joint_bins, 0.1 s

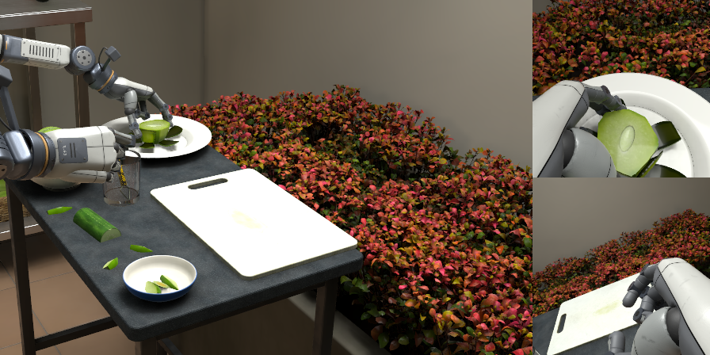R joints 118 54 -125 122 134 1 28, 417 16 253, -15 86 -49, 95 26 15, 16, tips 17 25 106, 17 69 107, 6 43 74, -10 41 67, -21 39 59. L joints 114 123 -123 76 108 -30 11, 276 633 41, 49 -28 -83, -50 -87 -1, 72, tips 16 -4 124, 24 -91 125, 6 -91 125, -10 -43 56, -22 -42 51. Torso joints 468. Camera 863 -1000 722, -17 89 -42, 98 21 5

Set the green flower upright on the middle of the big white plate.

128 128 128 128 128 128 128 44 128 128 128 128 128 128 128 128 128 128 128 128 128 128 128 128 128 128 128 128 128 128 195 128 131 128 128 126 128 128 126 128 128 128 128 128 128 128 128
